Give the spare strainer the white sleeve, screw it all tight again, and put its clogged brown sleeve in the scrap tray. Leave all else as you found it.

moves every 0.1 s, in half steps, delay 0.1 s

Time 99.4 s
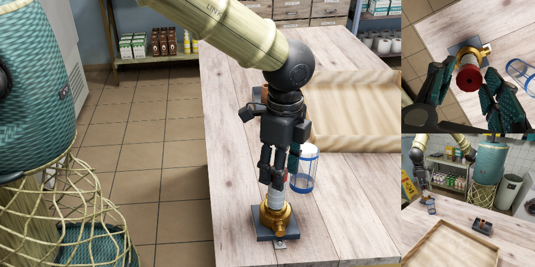C535 R533621394500600500553500585049e436497373

R500500498502390502500
R500500500500390500500e493544438
R497500504500390500500
R498500502502390500500
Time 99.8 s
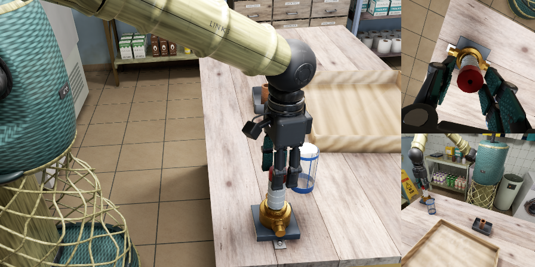C535 R533621393500600500472500596049e434506357

R500500502502390500500e495548450
R500500502500390500500
R500500502500390500500e497544461
R500498502502390500500
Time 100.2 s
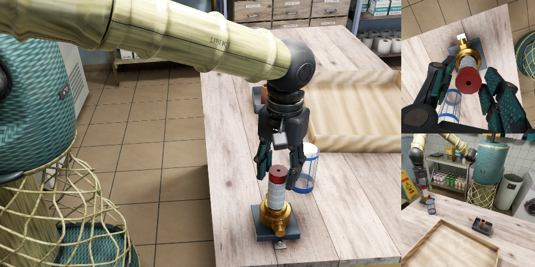C535 R533621393500600500410500544049e433516347

R500500500502392500500
R500500500500394500500e501536474
R500500502500396500500
R500500502500396500500e500536476
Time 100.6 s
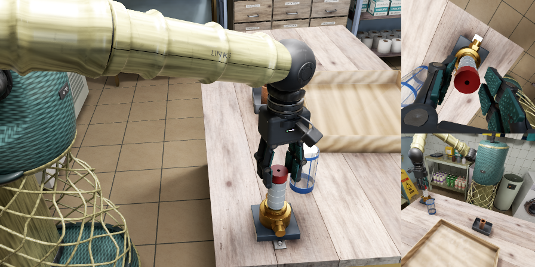C535 R533621393500600500407500464049e433524340

R500498502500396500500
R500500502502396500500
R500500502502394500500e499530482
R500500502500394500474
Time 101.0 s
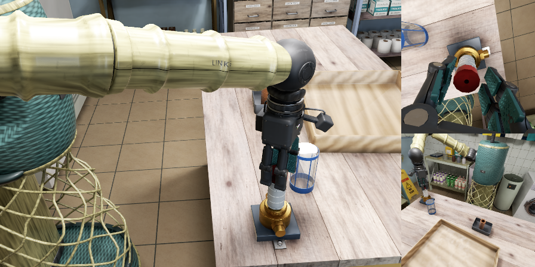C535 R533621393500600500460500409049e433531336

R500498500500422500500e500522488
R500498502500464500500
hold
hold
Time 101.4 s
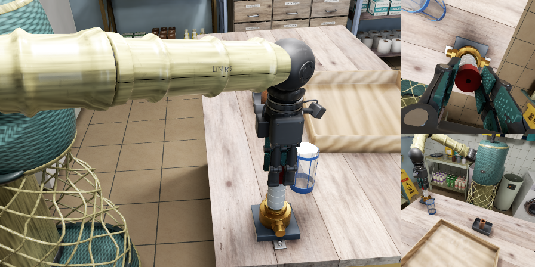C535 R533621394500600500505500400036e433536333

R500500498500546500500
R500500498500590500500e500478512
R500500498498606500500
R500500498498608500500e501474516
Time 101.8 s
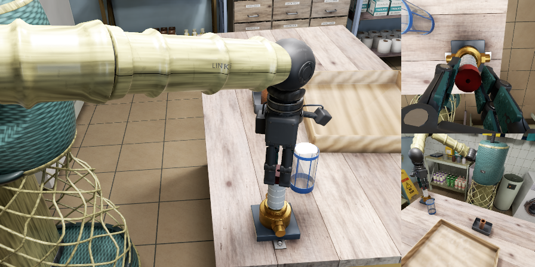C535 R533621394500600500464500407035e433533334

R500500498498608500500
R500500498498608500500
R500500498498608500500e502466525
R500500498498608502500
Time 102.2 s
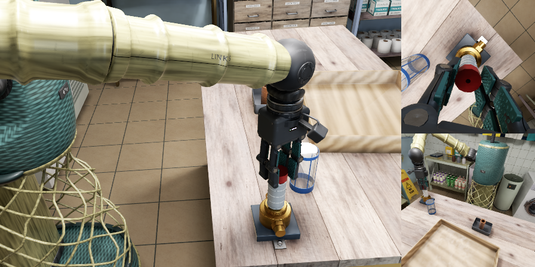C535 R533621394500600501408501461035e433527338

R501500496498608502500
R501502496498610502500e502460531
R501502496498612502500
R499502496498614502500e503458539
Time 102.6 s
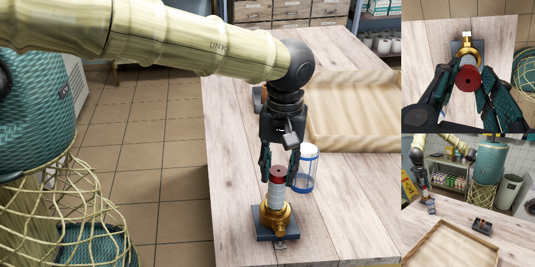C535 R533621394501600501408500540035e433519344

R501502496498614502500
R501502496498612502500
R500502498500612502500e507456552
R499502496500612502500
